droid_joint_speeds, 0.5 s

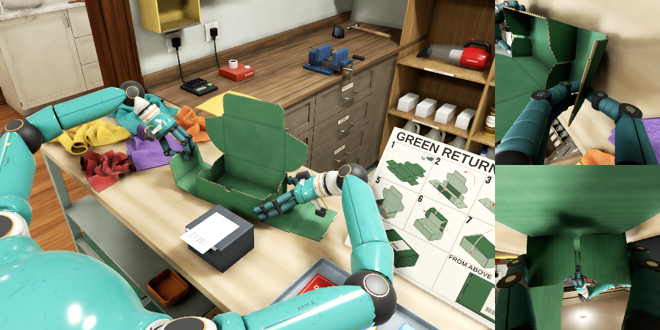R joints 101 65 -52 74 134 -71 -156, 624 -106 898, -2 85 -53, -100 -3 -1, 126, tips 0 -80 143, 12 78 145, -12 81 143. L joints 122 78 -75 81 129 -69 -48, 632 186 936, 17 -62 -77, -18 74 -64, 0, tips 0 17 142, 12 3 142, -12 -2 144. Torso joints 299. Base. Camera -128 -489 1555, 71 44 -55, 51 -86 -2

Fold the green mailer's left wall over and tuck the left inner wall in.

[0.00, 0.00, 0.00, 0.00, 0.00, 0.00, 0.00, 0.00, 0.000, 0.000, 0.000, 0.000, 0.000, 0.000, 0.000, 0.000, 0.000, 0.16, -0.09, -0.06, -0.04, -0.16, -0.19, 0.18, 1.00, 0.000, -0.005, 0.001, 0.000, 0.002, 0.002, 0.000, 0.009, -0.002, 0.000, 0.000, 0.000, 0.000]
